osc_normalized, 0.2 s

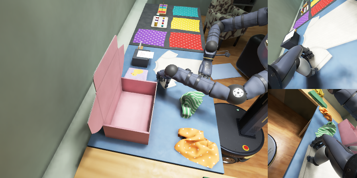R 403 95 815, 0 -1 -100, 5 100 -1, 36, tips 15 21 124, 21 72 125, 4 72 125, -12 73 122, -28 75 109. L 649 176 817, 0 -1 -100, -35 94 0, 43, tips 15 -18 124, 21 -76 125, 4 -76 125, -12 -77 122, -27 -79 109. Base. Camera 654 964 1588, 17 -66 -73, -97 -24 -1

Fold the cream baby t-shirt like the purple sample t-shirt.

[-0.002, -0.002, 0.000, 0.000, 0.000, 0.000, 0.29, -0.001, 0.013, 0.004, 0.001, -0.018, 0.003, 0.000, -0.016, 0.003, 0.000, -0.019, 0.000, 0.000, -0.015, 0.000, -0.001, -0.001, -0.013, 0.000, 0.000, 0.000, 0.12, 0.004, -0.012, 0.002, 0.000, 0.016, 0.002, 0.000, 0.012, 0.001, 0.000, 0.015, 0.000, 0.000, 0.014, 0.000, 0.000, 0.000, 0.000]
